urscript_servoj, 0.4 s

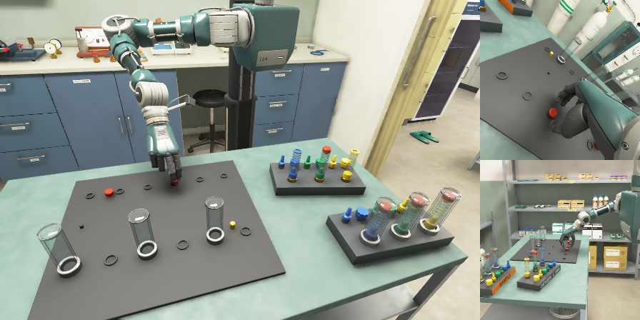R joints 97 115 -120 120 61 -33 21, 352 -454 50, 5 0 -100, 100 -6 5, 39, tips 15 20 124, 24 74 125, 6 74 125, -10 40 66, -21 39 59. Torso joints 734. Base. Camera 952 -562 501, -72 39 -57, 45 89 4
servoj([1.6957, 2.0017, -2.0926, 2.0892, 1.0656, -0.5757, 0.3648])
rq_move(152)
set_thumb([0.015, 0.020, 0.124])
set_index([0.024, 0.074, 0.125])
set_middle([0.006, 0.074, 0.125])
set_ring([-0.010, 0.040, 0.066])
set_little([-0.021, 0.039, 0.059])
set_torso([0.734])
set_base([0.000, 0.000, 0.0000])

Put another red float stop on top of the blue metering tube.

servoj([1.6984, 1.9900, -2.1103, 2.0796, 1.0489, -0.5626, 0.3811])
rq_move(169)
set_thumb([0.015, 0.024, 0.124])
set_index([0.024, 0.069, 0.125])
set_middle([0.006, 0.069, 0.125])
set_base([0.000, 0.000, 0.0002])
